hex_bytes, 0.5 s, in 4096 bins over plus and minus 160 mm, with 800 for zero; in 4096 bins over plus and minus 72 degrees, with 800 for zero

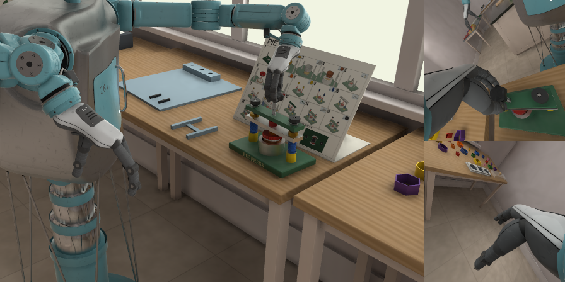R -179 452 766, 0 100 0, 92 0 -39, 96, tips 15 -12 123, 21 106 124, 4 106 125. L 183 514 1337, 0 100 -1, 40 1 92, 39, tips 16 -18 125, 24 -73 125, 6 -73 125. Base. Camera 710, 1 44 90, 100 -1 0

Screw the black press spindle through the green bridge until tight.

8008008008008008000008008008008008008008008008007FD7F780D7F47F32A96D47FC86C8017FF77980380277B806800800800
